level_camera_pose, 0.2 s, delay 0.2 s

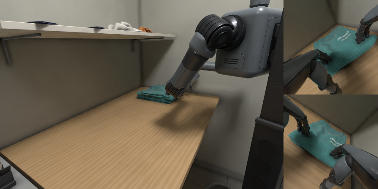R 356 368 1284, -1 99 -15, -83 7 55, 88, tips 17 -6 123, 28 99 125, 6 99 124, -17 99 121. L 249 370 1157, 12 99 5, 78 -6 -62, 88, tips 17 6 124, 28 -99 125, 6 -99 125, -17 -99 121. Base. Camera 1251, -1 31 95, 100 3 0
R589592571499599485417507555088t500500500i500500500m500500500r500500500 L562592539512599505578494438088t500500500i500500500m500500500r500500500 B500500500

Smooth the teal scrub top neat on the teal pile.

R589593571499599485417507555088r500500501 L562593539512599505578494438088i499500500
